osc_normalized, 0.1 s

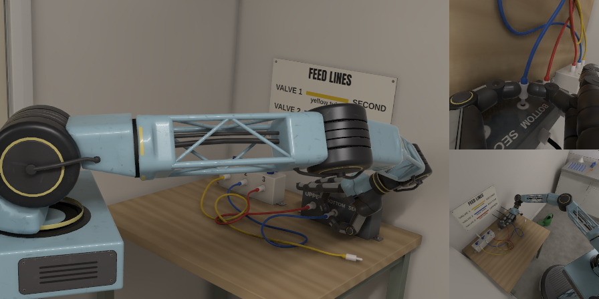R 814 363 42, -39 61 -69, -31 62 72, 7, tips 0 -16 156, 30 102 174, 0 14 159, -30 95 176. Base. Camera 12 -928 629, 35 90 -27, 94 -34 6

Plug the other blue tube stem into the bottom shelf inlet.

[0.014, 0.007, 0.000, 0.000, 0.000, 0.000, 1.00, 0.000, 0.000, 0.000, 0.000, 0.000, 0.000, 0.000, 0.000, 0.000, 0.000, 0.000, 0.000, -0.002, 0.000, 0.000]
